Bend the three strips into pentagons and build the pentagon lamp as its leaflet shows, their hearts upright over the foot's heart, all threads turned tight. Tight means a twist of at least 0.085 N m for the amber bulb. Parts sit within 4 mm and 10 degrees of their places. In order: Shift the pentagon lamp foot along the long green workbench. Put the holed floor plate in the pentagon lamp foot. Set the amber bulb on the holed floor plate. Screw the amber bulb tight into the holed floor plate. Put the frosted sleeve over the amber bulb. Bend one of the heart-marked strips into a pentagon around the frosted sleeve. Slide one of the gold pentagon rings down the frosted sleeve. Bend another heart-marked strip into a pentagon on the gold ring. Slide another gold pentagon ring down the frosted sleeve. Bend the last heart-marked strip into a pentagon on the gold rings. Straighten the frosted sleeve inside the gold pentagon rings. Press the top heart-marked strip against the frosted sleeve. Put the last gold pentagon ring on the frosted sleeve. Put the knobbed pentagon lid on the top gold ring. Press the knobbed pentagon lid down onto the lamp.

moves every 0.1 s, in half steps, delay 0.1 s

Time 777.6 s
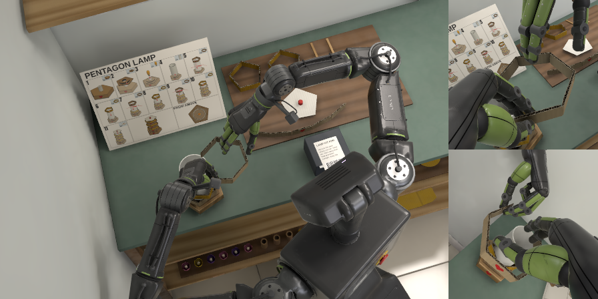C563 R486863445491599495411490456038t568587588i527636605m505643612r483613618l467583605e581834483 L462871421536593508509505401000t515461624i524447625m506446625r490457556l478459551e421853324

Rt489525479i499508493r498549481l486554488
Rt493508493i500499501m499502498r500515489
Rt496497506i501490509m500472515r500495504l498505496
Rt493488514i502483514m500418510r503444519l503476513
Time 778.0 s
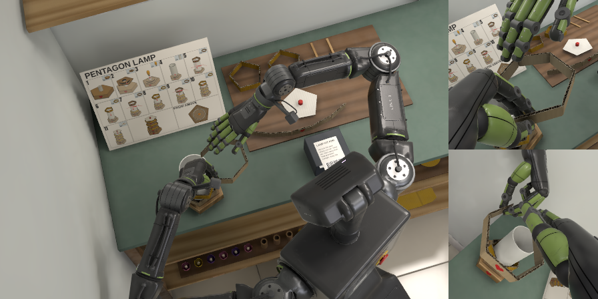C563 R486863445491599495411489456023t558602576i526637603m504643612r483640603l459618590e581834483 L462871421536593508509505401000t515461624i524447625m506446625r490457556l478459551e421853324

Rt484482518i503479515m501396471r506403492l513433506
Rt478481514i502483510m501424443r507411452l518421473
Rt482489505i501489506r504453439l514446455
Rt489493502i500492504l507484461
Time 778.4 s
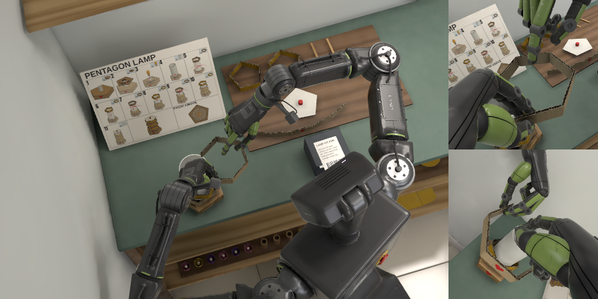C563 R486863445491599495411490456000t536582594i529615618m505539573r490537571l475537573e581834483 L462871421536593508509505401000t515461624i524447625m506446625r490457556l478459551e421853324

Rt497497500m500500493l503500485
Rt499497501m500501495r500500497l501501495
R485496516l501500496e487496500 L480500503501506498500
R459496546501500498500i500499500e465494500 L451504511503514497500
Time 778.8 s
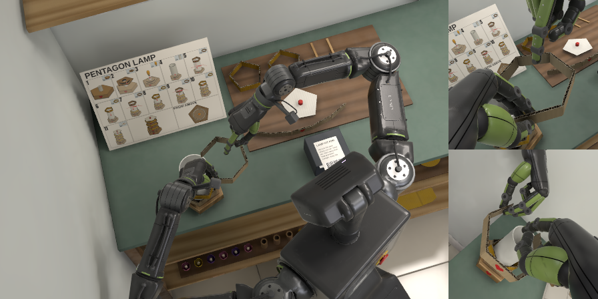C563 R483863448491599495411489456000t533578594i529610621m506540564r490537559l478537556e580834483 L459871421537593507506505400000t515461624i524447625m506446625r490457556l478459551e421853324

R441498566501498496500l500500498 L427508516504518495500
R436500575503498497500 L416514517504522495500
R437502577503500497500 L414520516504522493500
R444508577503500497500 L420524516504522493500
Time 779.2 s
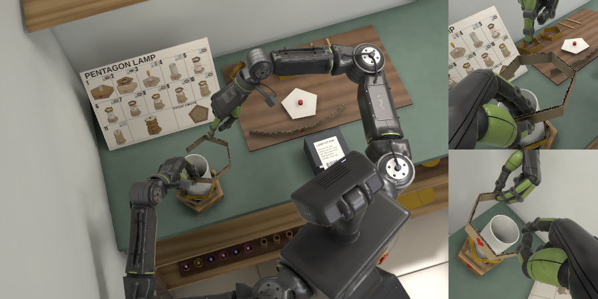C563 R471863463494600496411492455000t533578595i529610621m506540564r490537559l478537555e567834482 L443875425542591504492508401000t515461624i524447625m506446625r490457556l478459551e422857327

R453528576503500497500e438510490 L436530512504520495500
R461550570503500497500e451520490 L455536510503516497500
R475570549502498499500e464532494 L477528506502510499500
R491588529502498499500e482540499 L494512500
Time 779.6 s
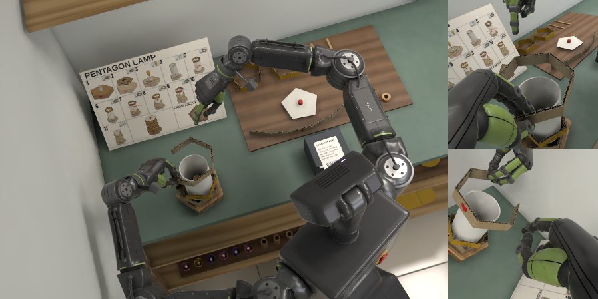C563 R461874477496600497411495454000t533578595i529610621m506540564r490537559l478537555e557839480 L432882427545589500480510402000t515461624i524447625m506446625r490457556l478459551e423861333

R505594510505500497500
R515596498505500497500
R520594489
R520588483501498498500
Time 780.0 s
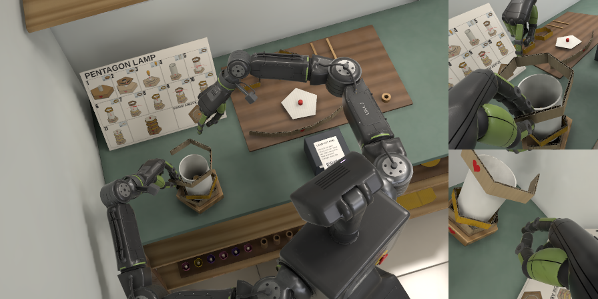C563 R464898477499600499412498453000t533578595i529610621m506540564r490537559l478537555e559849481 L432882427545589500480510403000t515461624i524447625m506446625r490457556l478459551e423861333

R520574483e512528501 L502498501
R518558482502500499500
R512536487502500499500
R506514493
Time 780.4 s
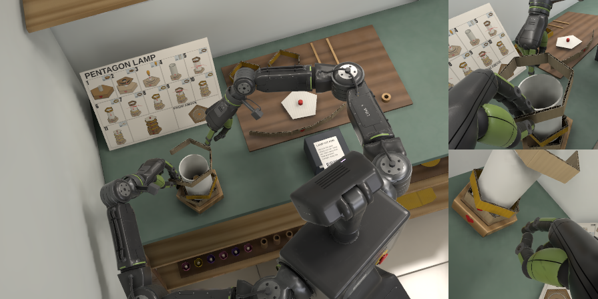C563 R467909475500600500412500453000t533578595i529610621m506540564r490537559l478537555e562853481 L432882427545589500480510403000t515461624i524447625m506446625r490457556l478459551e423861333

R502500499
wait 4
R502498499 L502496501
hold
hold
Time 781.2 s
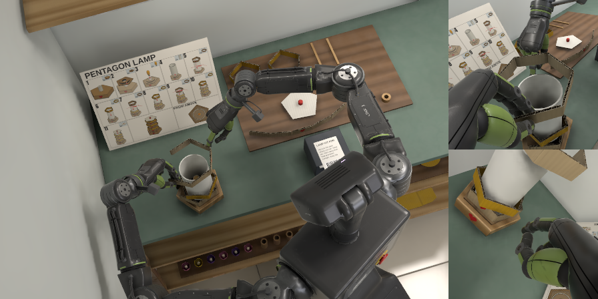C563 R467909475500600500412500453000t533578595i529610621m506540564r490537559l478537555e562854481 L432882427545589500480510403000t515461624i524447625m506446625r490457556l478459551e423861333

L502498499498502499500
L504500495498504499500
L503506490498506499500
L502520492
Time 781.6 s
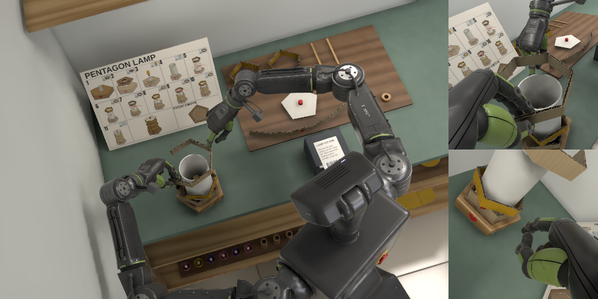C563 R467909475500600500412500453000t533578595i529610621m506540564r490537559l478537555e562854481 L432882426545589498478509403000t515461624i524447625m506446625r490457556l478459551e423861334

L503538497
L502558499
L502570499e506522495
L502576499e507526498
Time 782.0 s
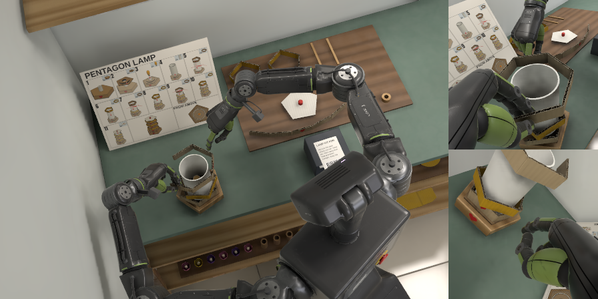C563 R467909475500600500412500453000t533578595i529610621m506540564r490537559l478537555e562854481 L432893426545589497477509403000t515461624i524447625m506446625r490457556l478459551e424866333

R501498498 L500570500t501488496m500506497
R496496493 L500550506
R491494487 L500524515
R490494485 L501510519
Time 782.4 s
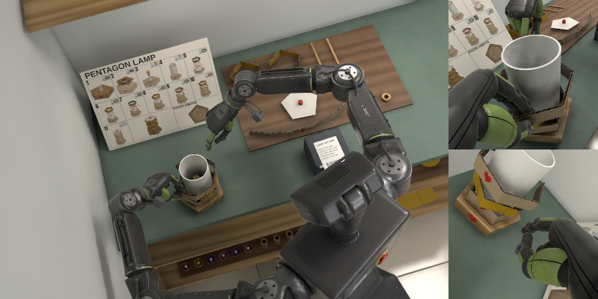C563 R466909474500600500412500453000t533578595i529610621m506540564r490537559l478537555e561853481 L432906427546589497477509403000t515461624i524447625m506446625r490457556l478459551e425871334

R489494482 L500504521
R483494480 L500500513
R478496477
R476498476
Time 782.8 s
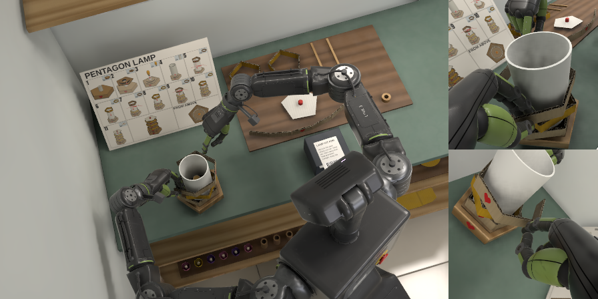C563 R462908470500600500412500453000t533578595i529610621m506540564r490537559l478537555e557853480 L432907431546589497477509403000t515461624i524447625m506446625r490457556l478459551e426871337

R478498477
R477496479
R477496479
R487498480
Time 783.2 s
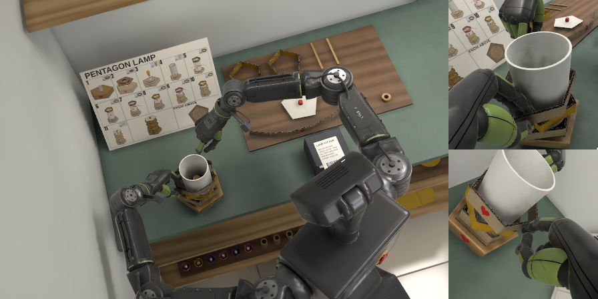C563 R457908465500600500412500453000t533578595i529610621m506540564r490537559l478537555e551853478 L432907430545589497477509403000t515461624i524447625m506446625r490457556l478459551e426871337

R496500484
R501502490 L502502499
R504506495 L502506499
R502508499 L502508501
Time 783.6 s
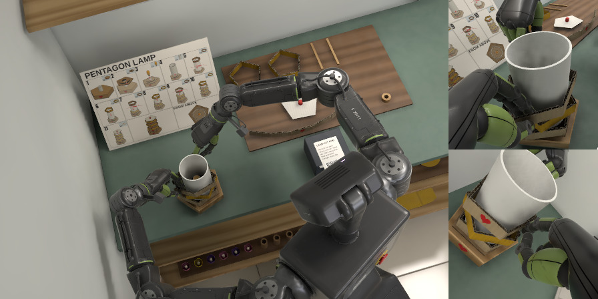C563 R455909462500600500412500453000t533578595i529610621m506540564r490537559l478537555e551854478 L432908430545589497477509403000t515461624i524447625m506446625r490457556l478459551e426872337

R502508499 L502508501
R502504499
hold
hold
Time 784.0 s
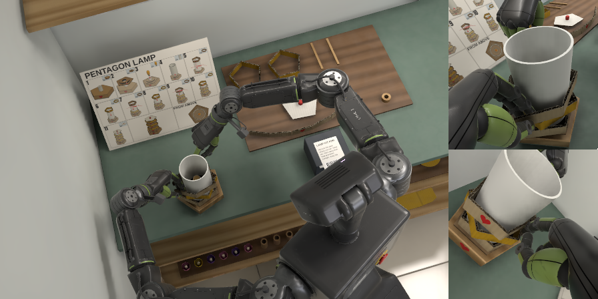C563 R455910462500600500412500453000t533578595i529610621m506540564r490537559l478537555e551855478 L432910430545589497477509403000t515461624i524447625m506446625r490457556l478459551e426872337

Lt501491497i499505498m500505498
Lt500497499i500502499m500502499
L501498498t500501500i500499500m500499500
Lt500503500i500497500m500497500
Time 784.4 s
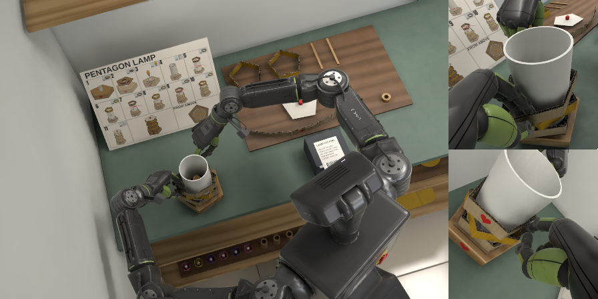C563 R455910462500600500412500453000t533578595i529610621m506540564r490537559l478537555e551855478 L432910430545589497477509403002t515463624i524447625m506446625r490457556l478459551e426872337

Lt500503500i500496500m500496500
Li500497500
Li500497500m500497500r500501502l500501502
Li500498500r500501504l500501503
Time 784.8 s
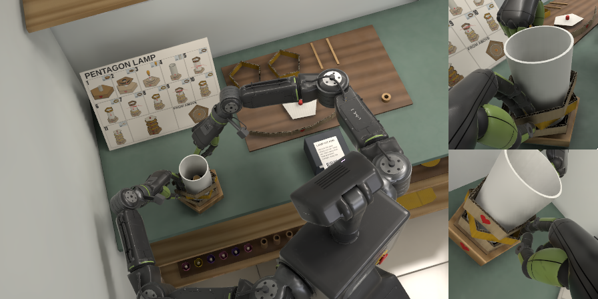C563 R455910462500600500412500453000t533578595i529610621m506540564r490537559l478537555e551855478 L431910430545589497477509403008t514465624i524443625m506442625r490457556l478459551e426872337

Li500498500
hold
L502492499r500500502l500500502
L503470497
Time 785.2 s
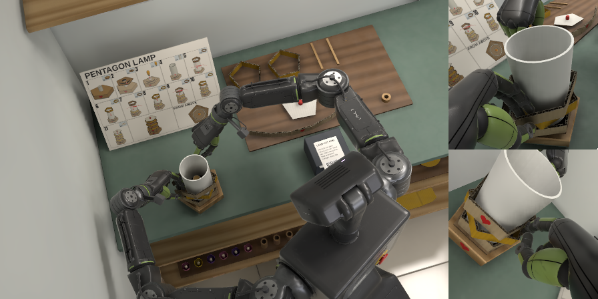C563 R455910462500600500412500453000t533578595i529610621m506540564r490537559l478537555e551855478 L431909430545589497477509403010t515465624i524441625m506441625r490458560l478460554e426872337

L502448494t500506500i500494500m500494500r500500502
L496450480t500518500i500482500m500482500r500500502l501500502
R501498502 L490464470498496499500t500526500i500476500m500476500r500500502
R500498523 L488476484497484497500i500479500m500480500r500500502
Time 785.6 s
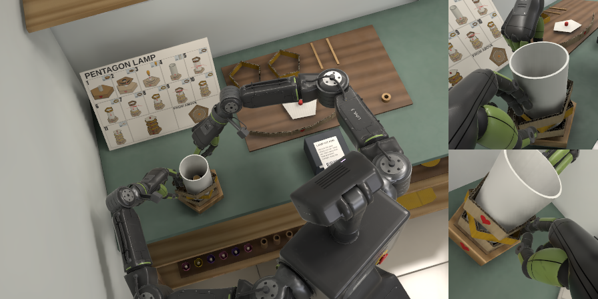C563 R455910463500600500412500453000t533578595i529610621m506540564r490537559l478537555e551855478 L430900427545589498478508403040t515480625i524426625m506425625r490458562l478460557e425868333

R502498542e496500499 L489482509494472492500r500500502l500500502e497486491
R525498535e517496507 L487488521492466491500i500496500
R549496512 L489492524494466492500
R561498493 L492500521495466490500r500501501l500501501
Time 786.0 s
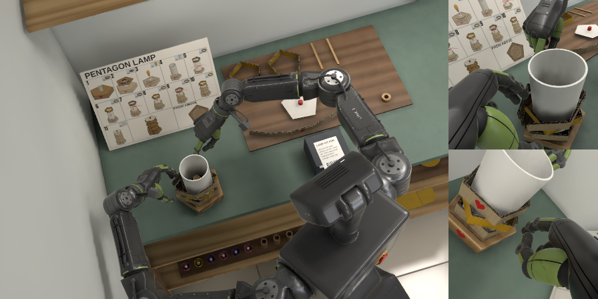C563 R460910469500600500412500453000t533578595i529610621m506540564r490537559l478537555e555854479 L427898430551586505502504400063t514492624i524414625m506414625r490458564l478460558e424866331

R562498481 L493510517497464491500
R559498469 L495520511497464491500r500501501l501501501
R553498463 L499522504497468491500r500501501
R543498454e536490506 L500514500500480494500
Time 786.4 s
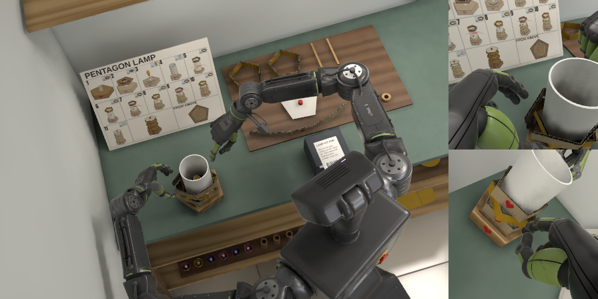C563 R472910463500600500412500453000t533578595i529610621m506540564r490537559l478537555e567854482 L426901433554582516528500404063t514492624i524414625m506414625r490460566l479461559e424867328

R534498449e520488504
R511498455 L502498499500500500500
R490498470
R490498485
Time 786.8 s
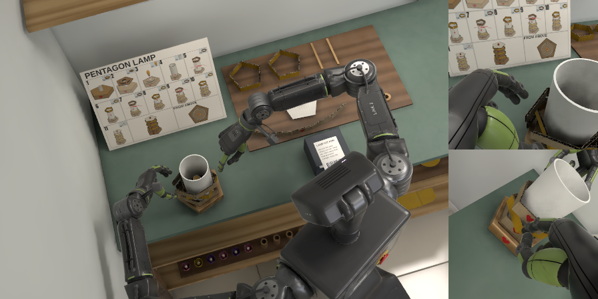C563 R475910454500600500412500453000t533578595i529610621m506540564r490537559l478537555e569852483 L426902433555582518531500405063t514492624i524414625m506414625r490460566l479461560e424868327

R497498495
L502498499
hold
R501498498 L504498499500498500500t501502500i500498500m500498500
